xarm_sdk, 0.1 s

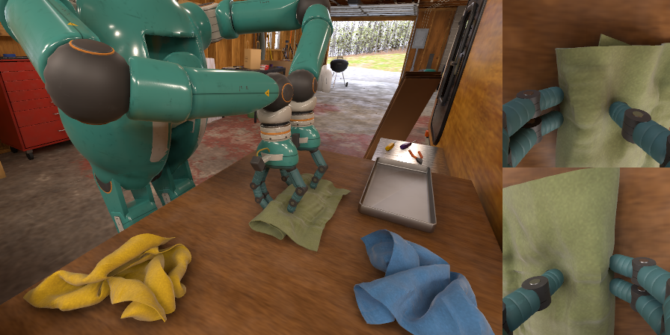R 448 -47 827, 13 0 -99, -99 -1 -13, 39, tips 0 -28 146, 12 27 147, -12 27 147. L 450 84 827, 14 0 -99, 99 1 14, 39, tips 0 29 146, 12 -27 147, -12 -27 147. Base. Camera 655 -511 1138, -47 78 -41, 85 53 3
right.set_servo_cartesian([448.2, -46.6, 826.8, -172.4, -0.2, -89.4])
right.set_gripper_position(260)
right.move_thumb(0.0, -28.4, 145.7)
right.move_index(11.5, 27.1, 146.8)
right.move_middle(-11.5, 27.4, 146.7)
left.set_servo_cartesian([449.6, 83.9, 826.6, 172.0, 0.1, 90.7])
left.set_gripper_position(262)
left.move_thumb(0.0, 28.6, 145.7)
left.move_index(11.5, -27.2, 146.8)
left.move_middle(-11.5, -27.5, 146.7)
base.move(0.0, 0.0, 0.0)

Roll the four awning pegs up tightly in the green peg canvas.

right.set_servo_cartesian([451.6, -46.6, 825.8, -170.4, -0.2, -89.4])
right.set_gripper_position(328)
right.move_thumb(0.0, -35.5, 145.7)
right.move_index(11.5, 32.1, 146.8)
right.move_middle(-11.5, 32.4, 146.7)
left.set_servo_cartesian([453.0, 84.9, 825.7, 170.0, 0.1, 90.6])
left.set_gripper_position(332)
left.move_thumb(0.0, 35.6, 145.7)
left.move_index(11.5, -32.2, 146.8)
left.move_middle(-11.5, -32.5, 146.7)
base.move(0.1, 0.0, 0.0)
